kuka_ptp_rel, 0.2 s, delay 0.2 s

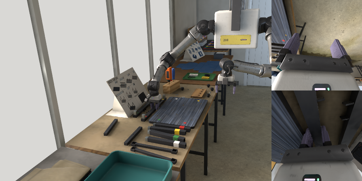R joints 21 49 -34 67 56 -71 4, 460 -515 15, 0 0 -100, -2 -100 0, 27. L joints 47 10 -63 93 46 -105 66, 471 -14 190, 0 0 -100, 0 100 0, 94. Torso joints 469. Base. Camera 2090 154 754, -85 -43 -32, -42 90 -8

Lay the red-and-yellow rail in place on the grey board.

R: PTP_REL {A1 -0.07, A2 1.61, A3 0.47, A4 6.33, A5 -0.06, A6 -3.69, A7 4.17}
R: GRIP(0.1)
L: PTP_REL {A1 0.05, A2 -0.01, A3 0.02, A4 -0.04, A5 0.01, A6 0.00, A7 -0.03}
